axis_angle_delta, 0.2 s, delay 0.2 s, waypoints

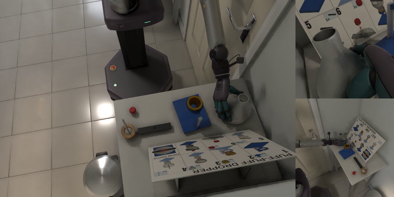R 626 378 879, 62 53 -58, 68 -73 7, 96, tips 15 -18 119, 22 111 121, 4 115 120, -13 113 118, -29 106 101. Base. Camera 909 5 1790, -40 2 -92, 18 98 -6

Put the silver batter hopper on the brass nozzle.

position: 0.0 0.0 0.6; rotation: 0.43 0.75 0.50 0.3; thumb: 0.0 2.0 0.5; index: -0.1 -1.5 0.5; middle: 0.0 -0.6 0.2; ring: 0.0 -0.2 0.1; little: 0.0 0.0 0.0
base: 0.0 0.0 0.0
